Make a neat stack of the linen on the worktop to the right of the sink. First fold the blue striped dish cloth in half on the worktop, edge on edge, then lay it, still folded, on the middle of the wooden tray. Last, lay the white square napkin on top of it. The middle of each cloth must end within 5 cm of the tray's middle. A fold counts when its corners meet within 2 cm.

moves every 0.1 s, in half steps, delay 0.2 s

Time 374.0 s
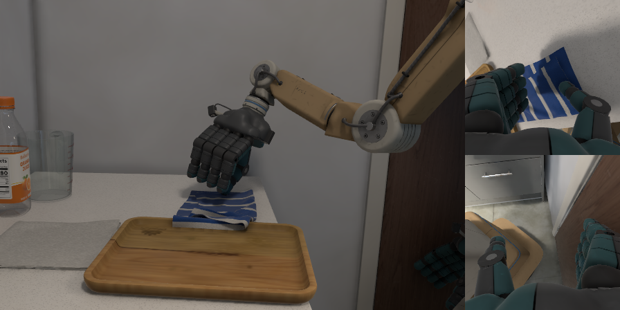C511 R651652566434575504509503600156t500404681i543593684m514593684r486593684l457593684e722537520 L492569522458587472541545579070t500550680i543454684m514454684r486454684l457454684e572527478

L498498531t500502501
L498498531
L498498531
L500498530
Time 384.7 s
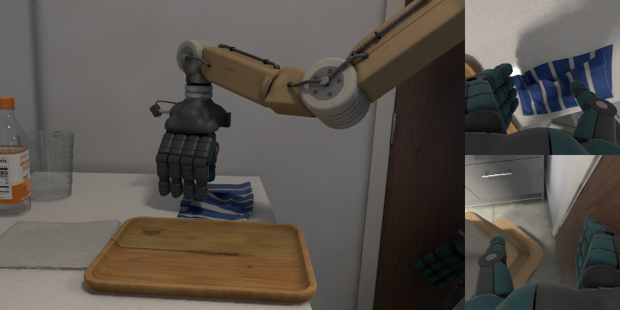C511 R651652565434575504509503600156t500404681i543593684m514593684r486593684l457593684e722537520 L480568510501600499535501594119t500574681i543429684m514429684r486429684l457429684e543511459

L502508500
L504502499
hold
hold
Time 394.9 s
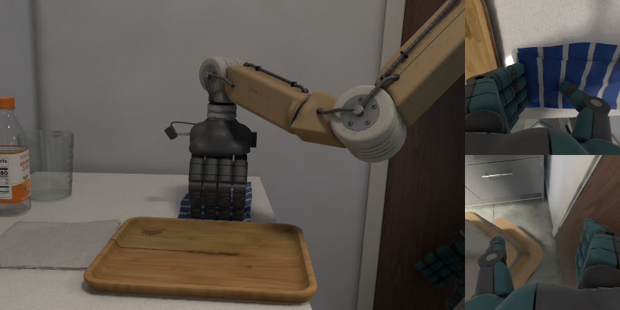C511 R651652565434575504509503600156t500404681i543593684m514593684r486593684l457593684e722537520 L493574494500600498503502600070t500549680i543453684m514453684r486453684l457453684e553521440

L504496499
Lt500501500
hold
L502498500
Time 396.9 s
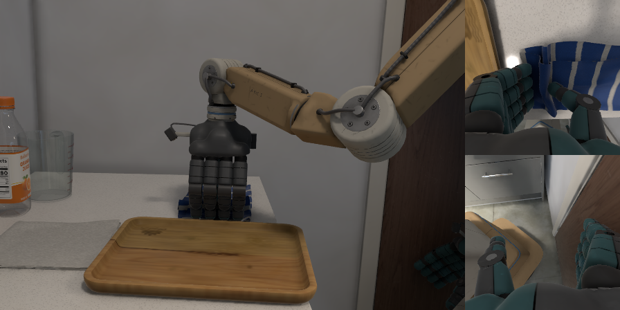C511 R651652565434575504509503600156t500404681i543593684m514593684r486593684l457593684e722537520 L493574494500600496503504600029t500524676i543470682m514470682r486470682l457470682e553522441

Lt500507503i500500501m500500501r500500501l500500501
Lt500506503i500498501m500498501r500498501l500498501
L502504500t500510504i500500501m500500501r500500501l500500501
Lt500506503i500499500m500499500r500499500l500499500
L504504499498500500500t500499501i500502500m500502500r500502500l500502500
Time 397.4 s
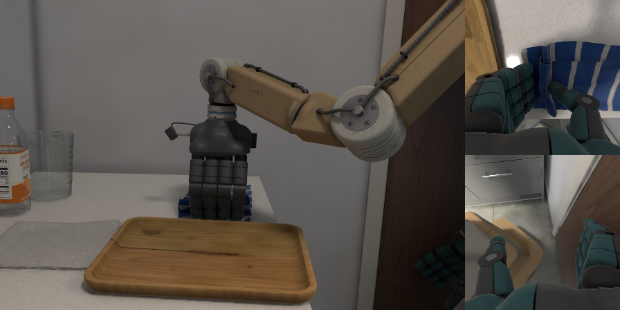C511 R651652565434575504509503600156t500404681i543593684m514593684r486593684l457593684e722537520 L493574494500600496503504600029t500525678i543470683m514470683r486470683l457470683e553521441

Lt500491498i500506499m500506499r500506499l500506499
Lt500484495i500509498m500509498r500509498l500509498
Lt500483495i500509498m500509498r500509498l500509498
Lt500486495i500507498m500507498r500507498l500507498
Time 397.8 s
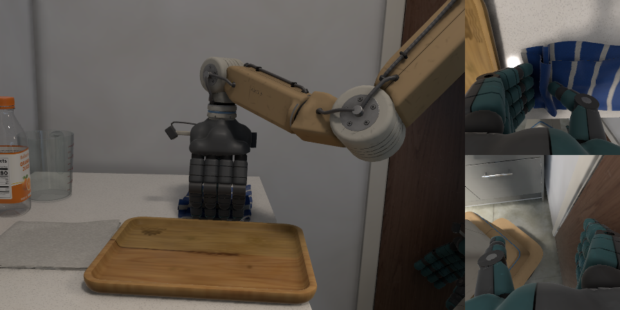C511 R651652566434575504509503600156t500404681i543593684m514593684r486593684l457593684e722537520 L493574494500600496503504600024t500522678i543473683m514473683r486473683l457473683e553522442

L504500499498500500500t500490497i500506499m500506499r500506499l500506499
L504502499t500493498i500506499m500506499r500506499l500506499
hold
L502502500t500495499i500504500m500504500r500504500l500504500
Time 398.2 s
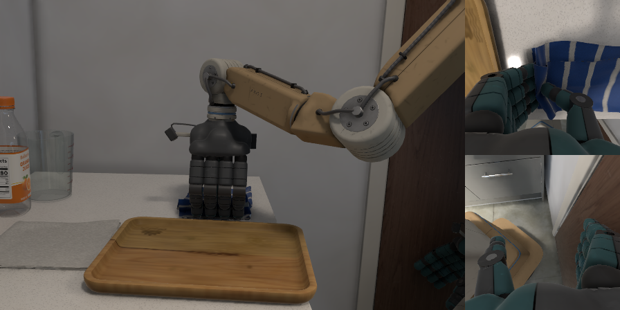C511 R651652565434575504509503600156t500404681i543593684m514593684r486593684l457593684e722537520 L493575493500600494503506600001t500508673i543481681m514481681r486481681l457481681e553522442

L502504500500498500500i500504500m500504500r500504500l500504500
Lt500495499
L504504501500500500500t500494498i500504499m500504499r500504499l500504499
Lt500493498i500504499m500504499r500504499l500504499
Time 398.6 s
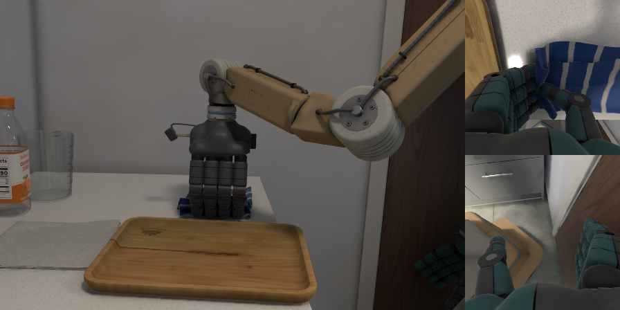C511 R651652565434575504509503600156t500404681i543593684m514593684r486593684l457593684e722537520 L493575493500600493502507600000t500507674i543484681m514484681r486484681l457484681e553522443

L504504501500500500500i500505499m500505499r500505499l500505499
hold
Lt500493497
Lt500492497l500505499
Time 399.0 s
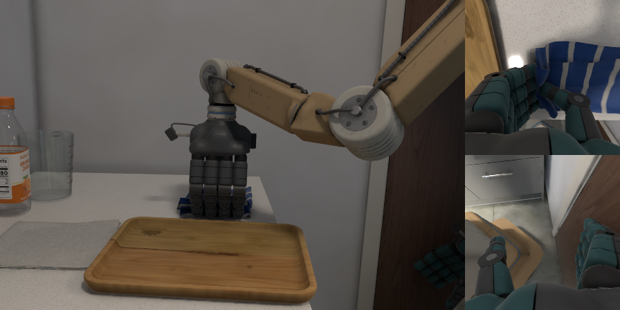C511 R651652565434575504509503600156t500404681i543593684m514593684r486593684l457593684e722537520 L493575493500600493503507600000t500507675i543485682m514485682r486485682l457485682e553522443

Li500505499m500505499r500505499
hold
Li500506498m500506498r500506498l500506498
L504500499502500502500
L504490498502500504500t500491496
L504476498505500505500m500506498r500506498
L505458495507500509500i500506498l500506498
L505450493507500511500
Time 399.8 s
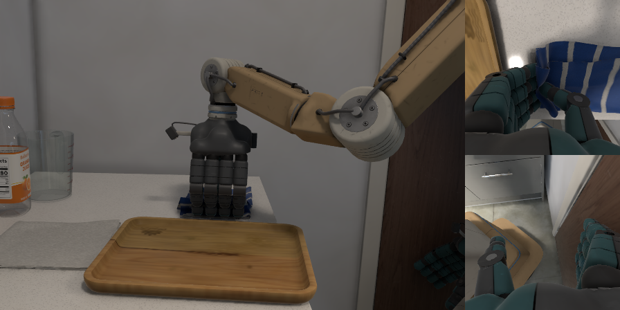C511 R651652566434575504509503600156t500404681i543593684m514593684r486593684l457593684e722537520 L493573493498600494503506600000t500507675i543485682m514485682r486485682l457485682e553522441

L505450493507500509500
L503458496507500507500m500506498r500506498
L502468498505502505500
L502480500502500504500
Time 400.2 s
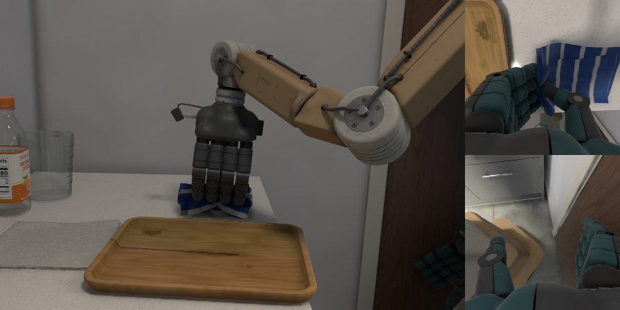C511 R651652565434575504509503600156t500404681i543593684m514593684r486593684l457593684e722537520 L494564492491600499502501600000t500507675i543485682m514485682r486485682l457485682e553521434

hold
hold
Li500506498
hold
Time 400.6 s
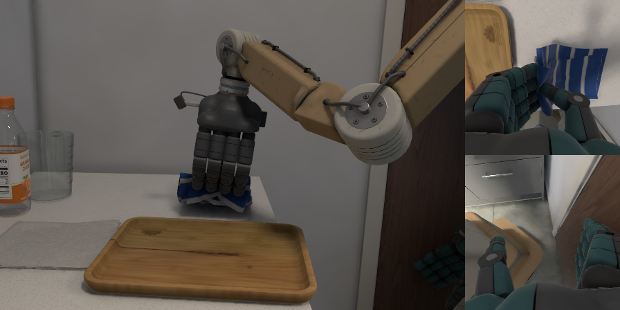C511 R651652565434575504509503600156t500404681i543593684m514593684r486593684l457593684e722537520 L493561492489599501502499600000t500507675i543485682m514485682r486485682l457485682e552520433

hold
Ll500506498
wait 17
L504496498
L503490490500502502500
L503484477499504506500
L503482457497504506500
L501482441493502507500
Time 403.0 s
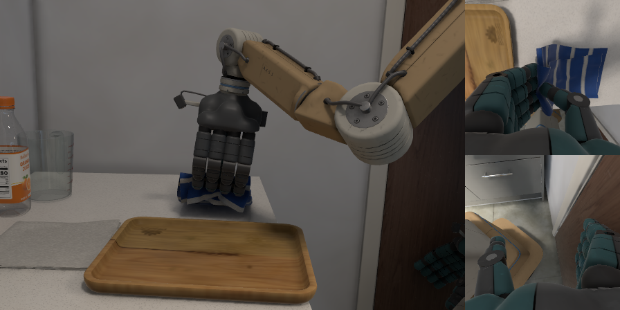C511 R651652565434575504509503600156t500404681i543593684m514593684r486593684l457593684e722537520 L493559490486599501504500600000t500507675i543485682m514485682r486485682l457486682e553520429

L500488434490500503500m500506498r500506498
L499494430488500502500
L499496428488500500500
L501496427486498500500
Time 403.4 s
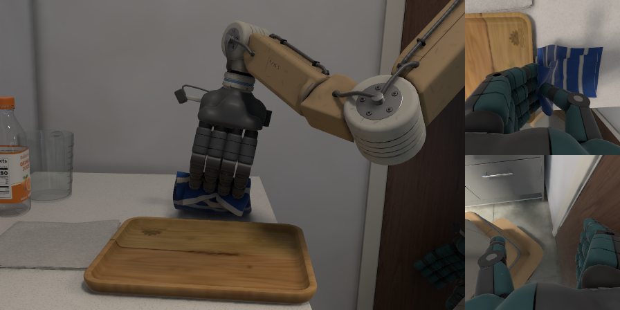C511 R651652565434575504509503600156t500404681i543593684m514593684r486593684l457593684e722537520 L493557475483598494505506600000t500507675i543486682m514485682r486485682l457486682e553516417

L501496427486498500500
L499496430486498500500
L499498430486498498500
L500500434485498496500
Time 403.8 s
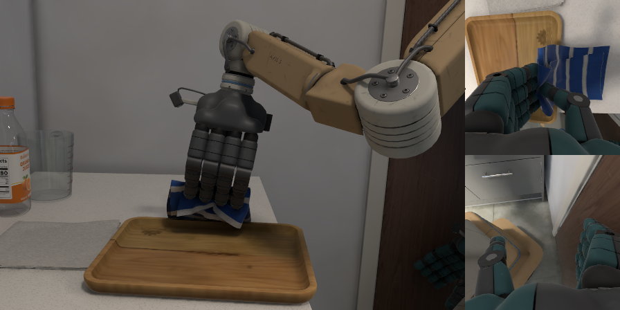C511 R651652565434575504509503600156t500404681i543593684m514593684r486593684l457593684e722537520 L492557459483597484504517599000t500507675i543486682m514485682r486485682l457486682e553510406

L498500438485498494500
L499500442485498492500
L499502446485498492500
L499502448487498492500
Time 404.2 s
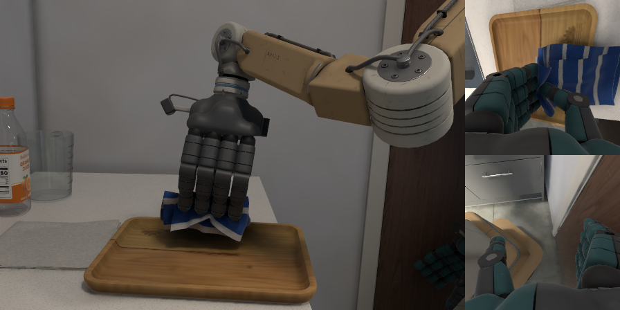C511 R651652565434575504509503600156t500404681i543593684m514593684r486593684l457593684e722537520 L491558445488596474503527596000t500507675i543486682m514485682r486485682l457486682e553506401

L501500458489498493500
L502498471492500497500
L502496488
hold
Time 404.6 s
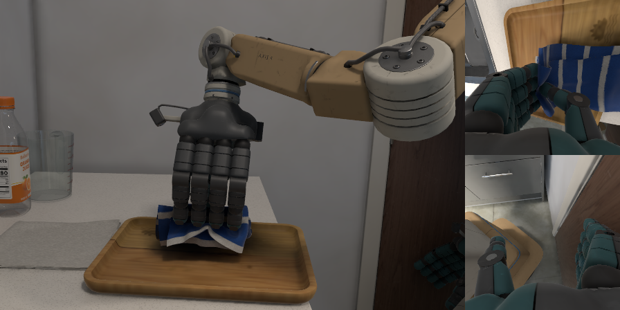C511 R651652565434575504509503600156t500404681i543593684m514593684r486593684l457593684e722537520 L490559435493594466504534594000t500507675i543486682m514485682r486485682l457486682e552504399

hold
hold
hold
L504496499
hold
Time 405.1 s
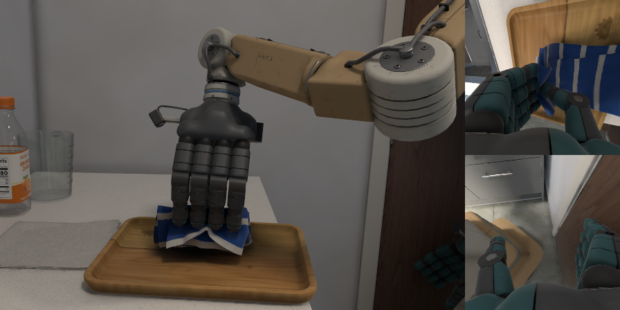C511 R651652565434575504509503600156t500404681i543593684m514593684r486593684l457593684e722537520 L490559435493594465504535594000t500507675i543486682m514485682r486485682l457486682e552504399

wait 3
L502502502
L502510504500498498500
L503516508501498496500
L502516516
L503510522502500498500
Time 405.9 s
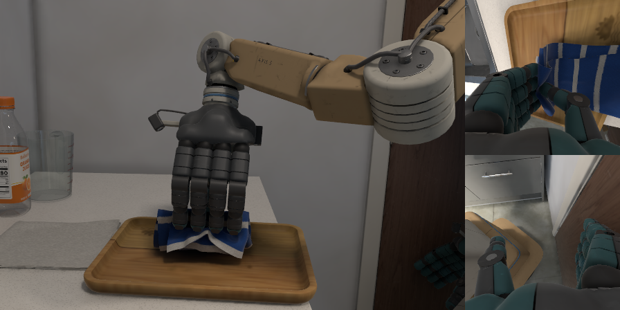C511 R651652565434575504509503600156t500404681i543593684m514593684r486593684l457593684e722537520 L490562436495594466504534594000t500507675i543486682m514485682r486485682l457486682e553506401

L506506528501500496500
L504502530504500498500
L504504532506500497500
L506506528508500499500
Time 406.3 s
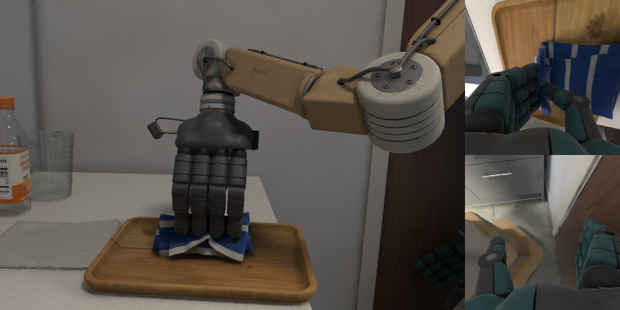C511 R651652565434575504509503600156t500404681i543593684m514593684r486593684l457593684e722537520 L491564441498595467505533594000t500507675i543486682m514485682r486486682l457486682e552510407

L505506526510500499500
L505508526510500501500
L503510526512500500500
L505508520510500501500
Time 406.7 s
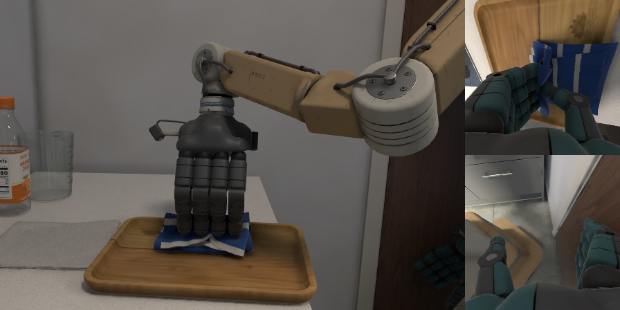C511 R651652565434575504509503600156t500404681i543593684m514593684r486593684l457593684e722537520 L491567448499596474505526596000t500507675i543486682m514485682r486486682l457486682e552511410

L503504510508500501500
L502500504
hold
L502496502500500500500
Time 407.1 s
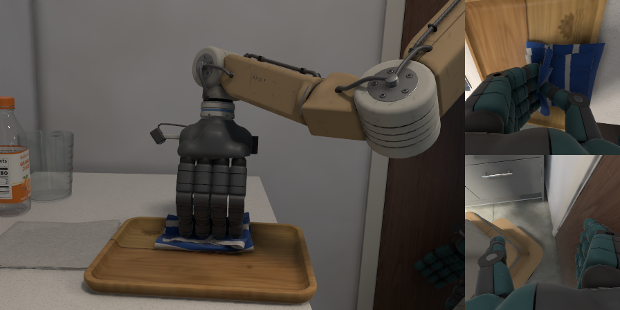C511 R651652565434575504509503600156t500404681i543593684m514593684r486593684l457593684e722537520 L491569450499598479505521598000t500507675i543486682m514486682r486486682l457486682e553512409

hold
hold
hold
hold
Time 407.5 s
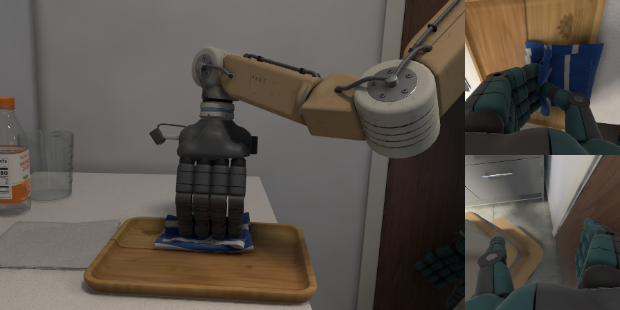C511 R651652565434575504509503600156t500404681i543593684m514593684r486593684l457593684e722537520 L491569451499598479505521598000t500507675i543486682m514486682r486486682l457486682e553512409

L503496492
L502496486
L501496478
L502496471
L502496469
L500496470
